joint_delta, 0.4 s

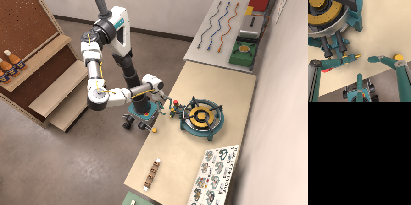R joints 81 48 -111 115 -126 63 34, 450 -158 117, 29 1 -96, -68 -70 -21, 50, tips 0 -32 199, 27 16 199, -27 16 199. Torso joints 524. Base. Camera 887 -695 1222, -41 41 -82, 83 54 -14

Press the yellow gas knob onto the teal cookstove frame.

R487651459511452414405499t500500500i499500500m500500500 B500500500
